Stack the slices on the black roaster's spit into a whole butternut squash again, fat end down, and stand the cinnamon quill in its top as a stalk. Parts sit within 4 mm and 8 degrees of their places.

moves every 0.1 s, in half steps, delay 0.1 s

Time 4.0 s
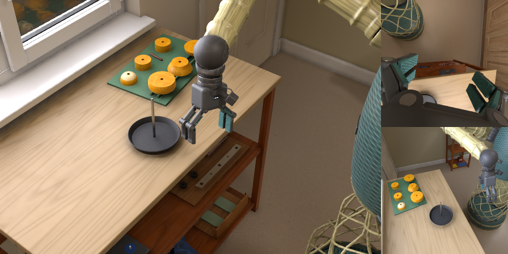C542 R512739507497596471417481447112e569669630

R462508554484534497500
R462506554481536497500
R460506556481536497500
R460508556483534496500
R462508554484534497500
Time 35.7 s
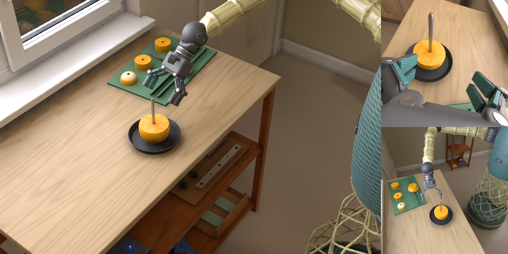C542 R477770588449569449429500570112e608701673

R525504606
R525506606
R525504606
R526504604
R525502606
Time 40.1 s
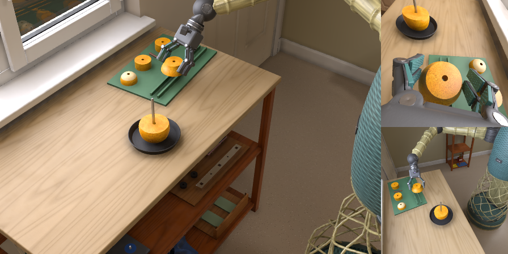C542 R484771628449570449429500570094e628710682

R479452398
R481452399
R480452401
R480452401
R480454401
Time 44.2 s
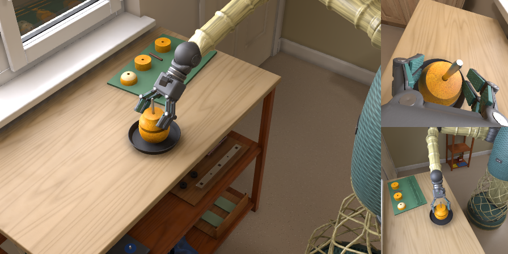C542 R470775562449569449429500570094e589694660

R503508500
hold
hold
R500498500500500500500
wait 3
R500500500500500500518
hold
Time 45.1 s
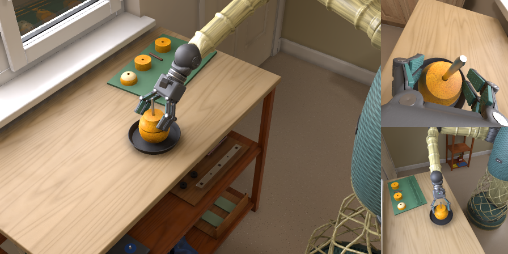C542 R470776562449569449429500570094e589695660

hold
hold
R501494498
R501482498
R501460498
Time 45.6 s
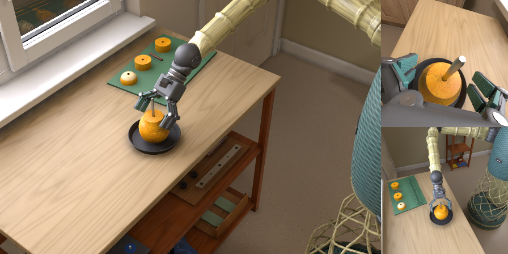C542 R470775562449569449429500570112e589695660

R500428500
R500410513
R495422543
R490452576
R488490600
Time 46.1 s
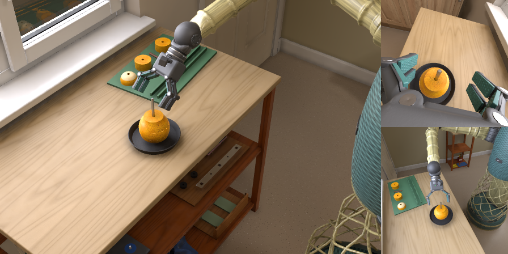C542 R470758566449569449429499570112e594689663

R486514609
R486522609
R486522609
R487522610
R487522610
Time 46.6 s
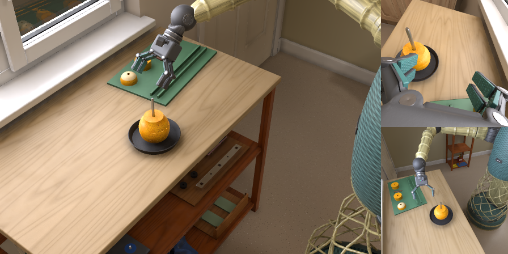C542 R466760597449569448429500570112e604701671

R486522609
R487522607
R487522607
R487522607
R486520609
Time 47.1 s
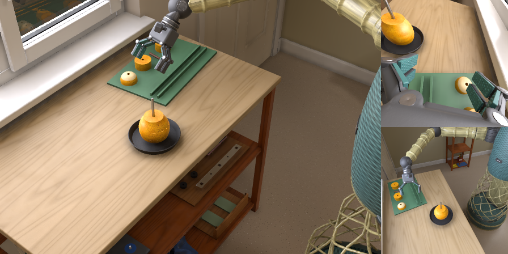C542 R463766627449569448428500570112e609711675

R487522607
R487520607
R488518600
R490518586
R491514566
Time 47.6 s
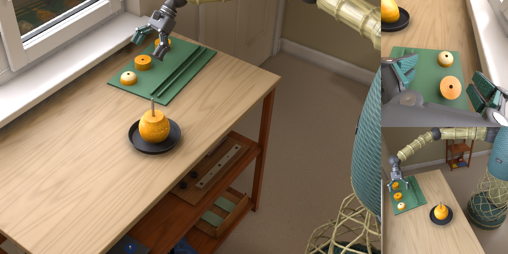C542 R459771653449569448428500570112e608718674

R495508543501502498500
R498504524
hold
hold
hold
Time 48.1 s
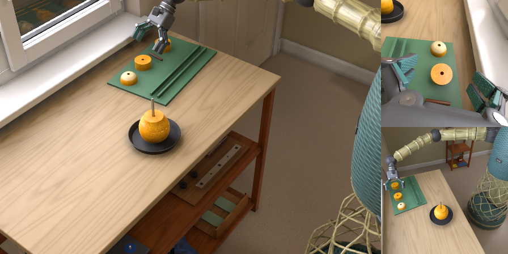C542 R458773664449569448429500570112e605721672

hold
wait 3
R498506496500500500472
R494518492
R489532488
R486542485
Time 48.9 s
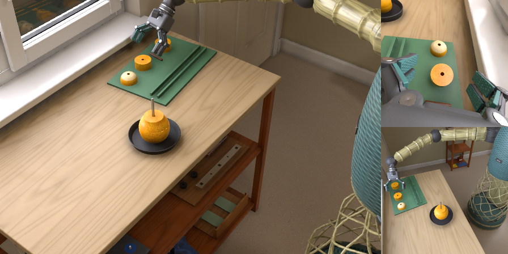C542 R457776663449569449429500570112e604721671

R486544485
R488540487
R491526489
R495516493
hold
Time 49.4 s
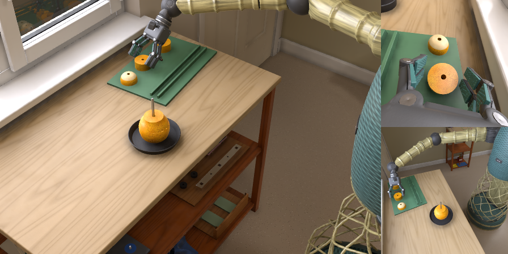C542 R454786660450569448429500570084e600727668

hold
hold
R500500497500500500473
hold
hold
R500498500
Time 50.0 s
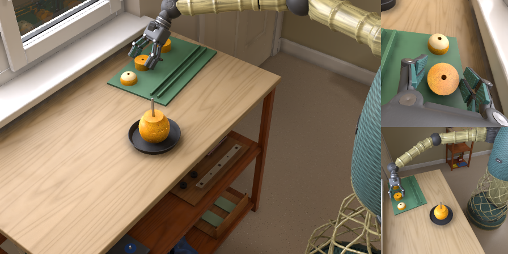C542 R454787660449569448429500570073e600727668

hold
hold
R501490498
R500476497
R502456486
R507436464
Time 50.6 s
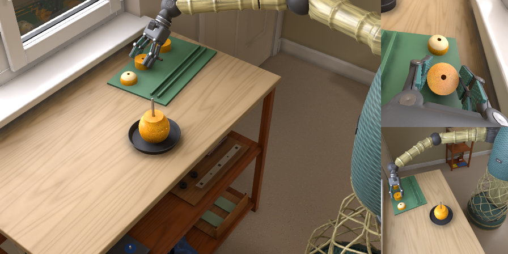C542 R454784660449569448429500570063e600726669

R512428439
R515438415e518452516
R515452402500498500500
R517458401
R518456399
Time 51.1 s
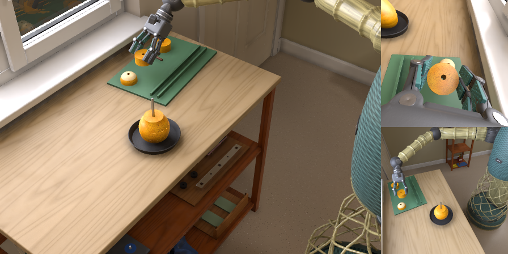C542 R457769643449569449429500570063e605715672

R518456399
R518458399
R518458399
R518458399
R518456399
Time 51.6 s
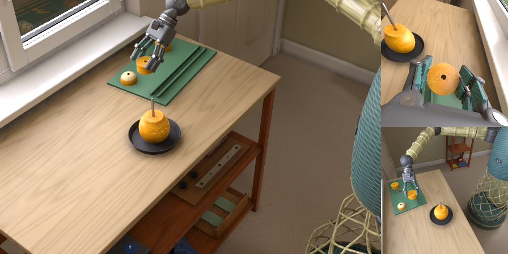C542 R461760619449569449429500570063e607705673

R516456398
R516458398
R516458398
R518458399
R518456399
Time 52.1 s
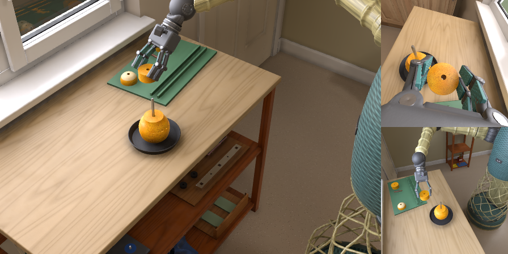C542 R466748589450570449429500570063e603693669

R518458402
R516474411
R513500430
R509518455
R503524481
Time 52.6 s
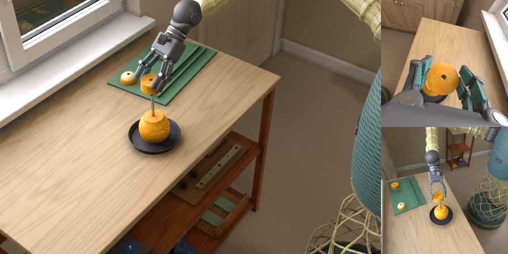C542 R470740566450570449429500570063e597682662

R501518496
hold
hold
hold
R501502498
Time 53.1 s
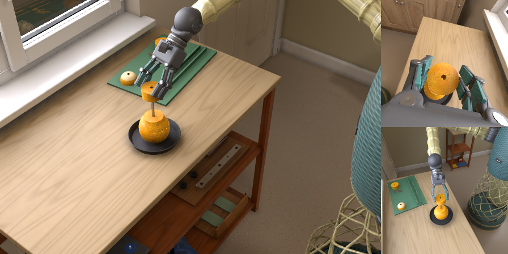C542 R471744563450570449429500570063e595683662

R500506500
R502510501
R502510501
R500510500
R498510499
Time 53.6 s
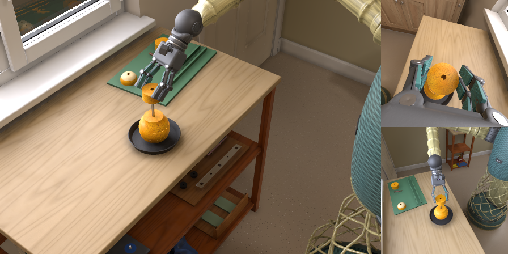C542 R471747563450570449429500570063e595683662

R501510498
R501510498
R500508500
hold
hold
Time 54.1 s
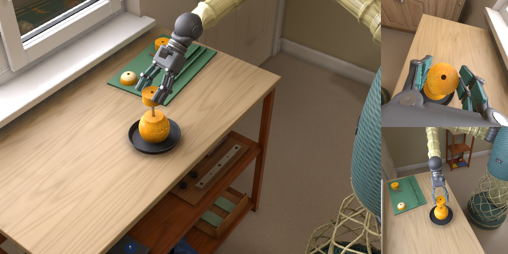C542 R471749563450570449429500570063e595685662

hold
R501512498
R501530498
R501550498
R500560500
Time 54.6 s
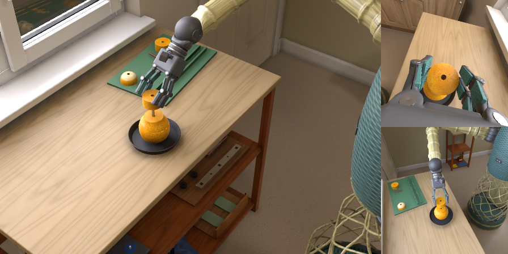C542 R471754563450570449429500570063e594686662

R500554500
R500538500
R501522498
R501514498
hold
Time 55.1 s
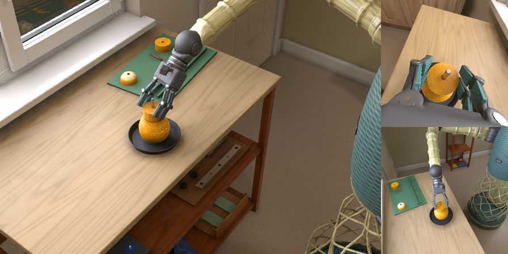C542 R471764563450569448429500570063e592691662

R502502501
hold
hold
R500502500500500500520
hold
hold
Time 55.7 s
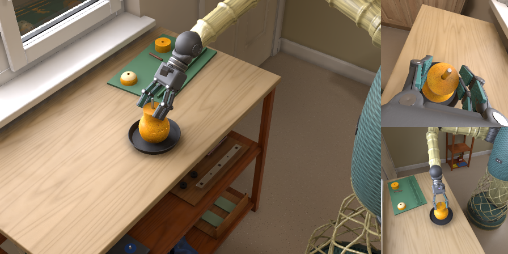C542 R471765563450569448429500570064e592692662

hold
R501496498
R501484498
R500466503
R498436514
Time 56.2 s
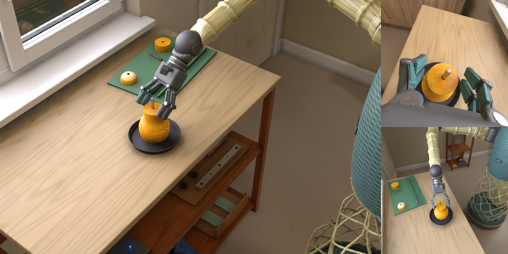C542 R471763563450569448429500570084e592691662

R500416531
R502428559
R504454588
R502486605500500500500
R503510610
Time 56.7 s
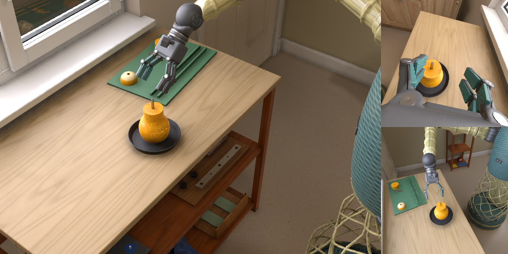C542 R472748575450569449429500570083e601689667

R504524609
R503526610
R504526609
R504526609
R504524609
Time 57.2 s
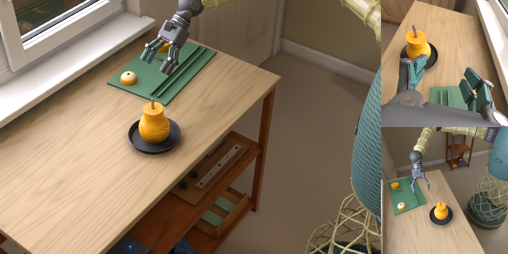C542 R473753608450569448429500570083e614700676

R503526610
R503526608
R503526608
R504526609
R504524609
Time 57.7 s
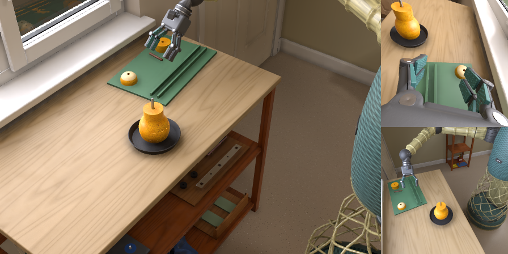C542 R474760635450569448428500570083e621708680

R504526609
R503524608
R503526608
R503524608
R504524606
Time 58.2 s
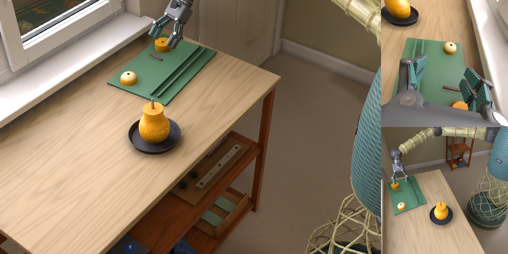C542 R475766665450569448428500570084e622715680

R504524603
R503522592
R500516574
R502512549
R501506527
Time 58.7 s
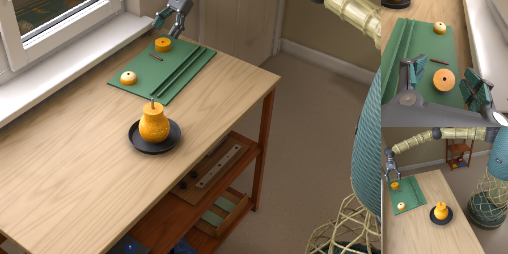C542 R475773692449569448428500570084e616720678

R499500510
R499498502
hold
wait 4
R498506496
R495516493
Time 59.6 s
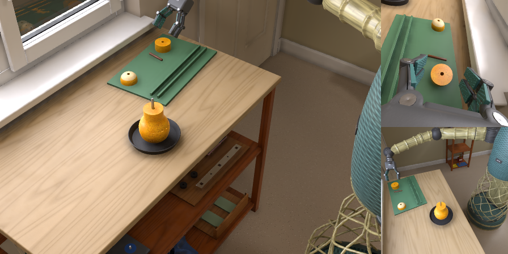C542 R476773695449569448429500570083e615721677

R489532488501500498500
R486542485
R486544485
R488538487
R491526489
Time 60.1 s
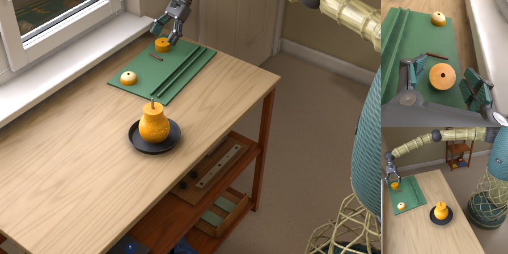C542 R473782692450570449429500570084e611725675

R495516493
R498506496
hold
hold
hold
R498498499500500500474
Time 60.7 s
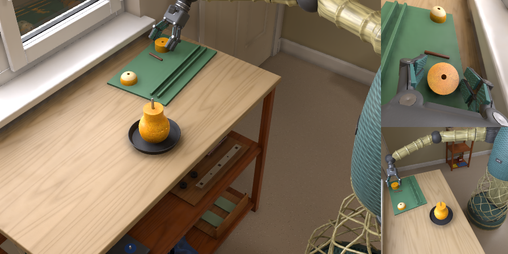C542 R471786691450570449429500570084e610727674

hold
hold
hold
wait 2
R500490497
R500478494
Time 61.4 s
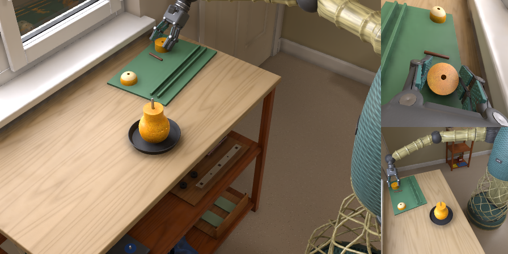C542 R471786691450570449429500570063e609727674

R501464474
R501456440e531466516
R501454416
R500456402
R500462395
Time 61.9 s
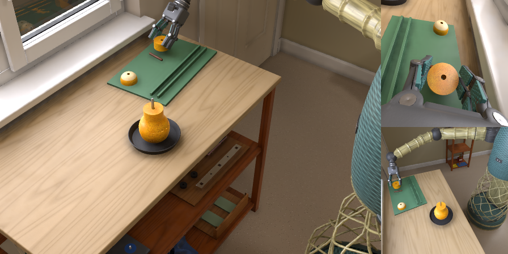C542 R471778680449570449429500570063e615721677

R500460395
R500460395
R499460394
R499462394
R499462394
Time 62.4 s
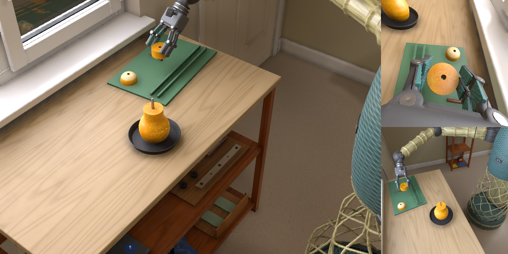C542 R471768652449570449429500570063e619713679

R500462395
R500462395
R499460394
R499462394
R500462395
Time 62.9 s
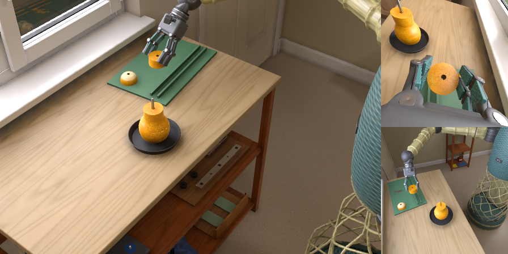C542 R471759627450570449429500570063e617705678

R500460395
R500462395
R499462394e466456476
R500462395499500502500e465452473
R500462395
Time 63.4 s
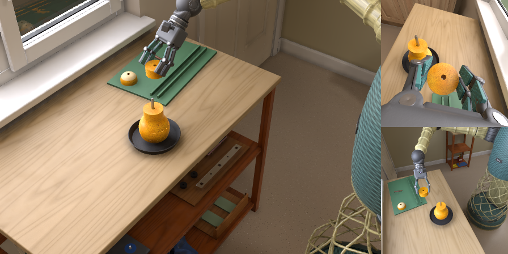C542 R471748596450570449429500570063e609694673

R499460397
R499462397
R500478408
R500502426
R501520453
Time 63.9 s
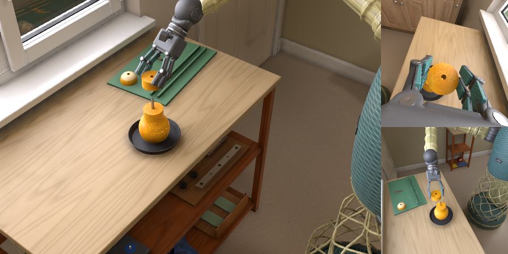C542 R471740569449570449429500570063e599681664

R501524480
R501518496
hold
hold
hold
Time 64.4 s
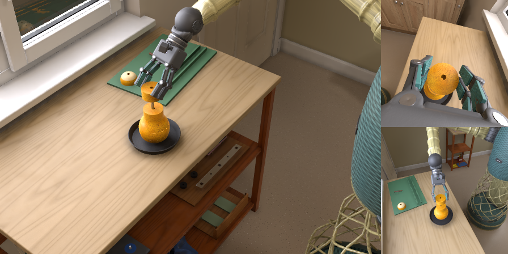C542 R471744563449569449429500570063e595681662

hold
R501504498
R501508498
R500512500
R500510500
R500510500
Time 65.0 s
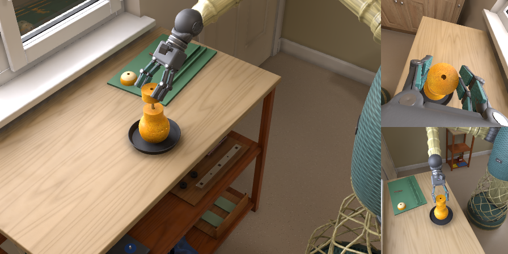C542 R471746563449569449429500570063e595682662

R501510498
R501510498
R500510500
hold
hold
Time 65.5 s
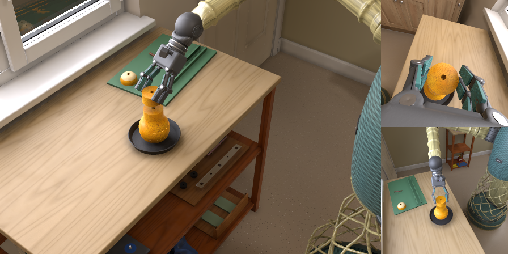C542 R471749563449569449429500570063e595683662

hold
R501512498
R501524498
R500532500
R500528500
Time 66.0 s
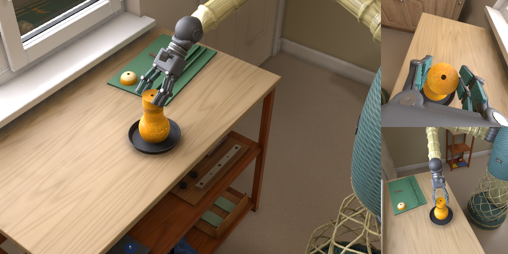C542 R471753563449569449429500570063e594684662

R501522498
R501516498
hold
hold
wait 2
R500502500500500500521
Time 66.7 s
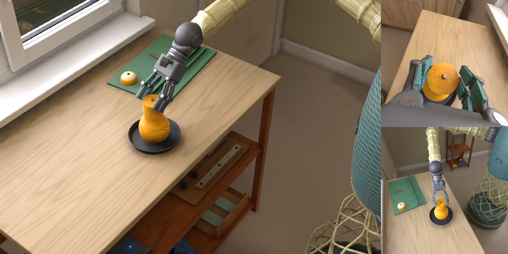C542 R471757563449569449429500570063e593686662

hold
hold
hold
R500490500
R500476500
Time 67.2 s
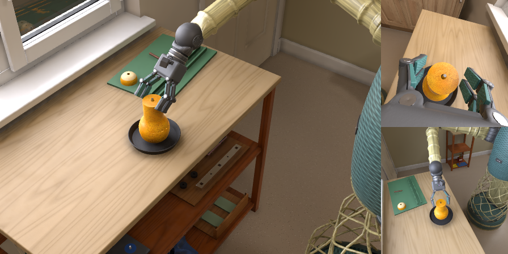C542 R471757563449569449429500570084e593687662

R500452500
R498424499
R494418516
R484440547
R476480574
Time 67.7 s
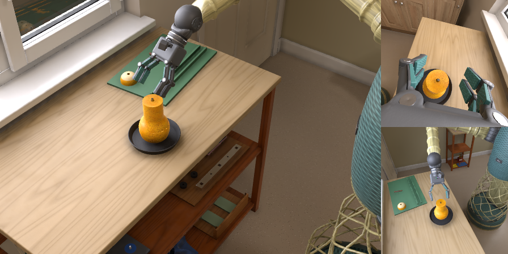C542 R471743564449569449429500570084e596682662

R470520590
R469542595
R470548593
R472550594
R469550595
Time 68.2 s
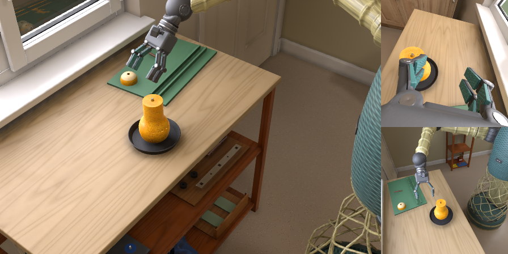C542 R463747587450569448429500570084e600693668

R469550595
R469548595
R470546593
R470546593
R470548593
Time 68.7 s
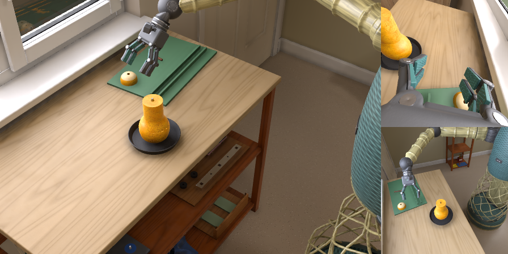C542 R454761616450569448428500570084e600707669

R470548590
R472542584
R477536570
R483524551
R490516533
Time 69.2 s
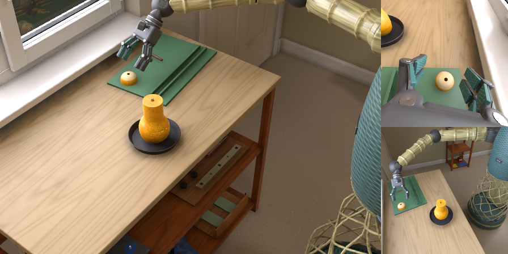C542 R447772638450569448428501570084e596718667

R494506516
R496502505
R498500499
R501500498501500498500
hold
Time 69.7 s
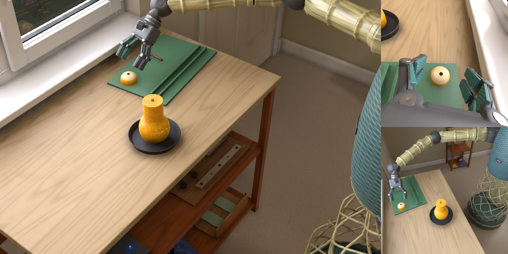C542 R446774641449569448429500570084e594720665

hold
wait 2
R497506495
R494518492
R491532489
R490542487
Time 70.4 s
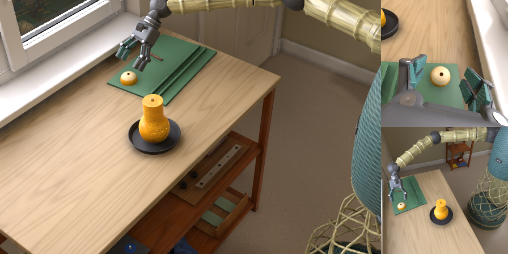C542 R445775641450569448429500570084e593721665

R489544485
R489540485
R492528488
R495516493
Re498496499
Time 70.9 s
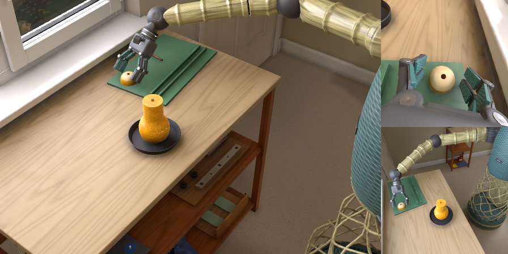C542 R443786638450569448429501570084e590727662

hold
hold
hold
R501500498500500500472
hold
